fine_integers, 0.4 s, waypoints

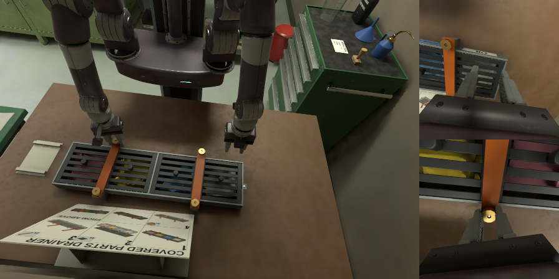R 359 -181 71, 1 0 -100, 27 -96 0, 27. L 383 279 156, 0 0 -100, 0 100 0, 42. Base. Camera 770 166 812, -53 3 -85, -8 99 8
35853,-18144,7132,31113,4271,116,2702,38279,27856,15571,-13,31412,-12,4224,0,0,0

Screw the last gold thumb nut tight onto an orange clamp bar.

35851,-18191,7066,31110,4289,92,2301,38305,27841,15561,-13,31409,3,4224,1,4,-2
